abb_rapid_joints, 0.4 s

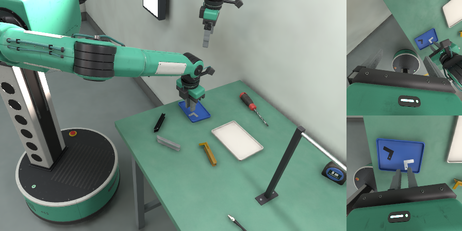R joints 100 13 -119 75 -73 59 1, 684 -18 49, 7 12 -99, 83 -56 -1, 17. L joints 104 27 -92 73 100 -98 47, 697 159 269, 0 0 -100, 0 -100 0, 110. Torso joints 631. Camera 800 -890 793, -15 72 -67, 97 25 6
T_ROB_R: MoveAbsJ [99.6,12.7,-118.9,75.5,-72.8,58.8,0.7], vmax, fine, tool0;
T_ROB_R: g_MoveTo 17.1;
T_ROB_L: MoveAbsJ [103.8,26.6,-91.9,73.0,100.4,-97.7,46.9], vmax, fine, tool0;
T_ROB_L: g_MoveTo 110.0;
Set_torso [631.3];

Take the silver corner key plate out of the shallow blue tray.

T_ROB_R: MoveAbsJ [99.1,12.1,-119.2,74.7,-73.0,58.3,2.6], vmax, fine, tool0;
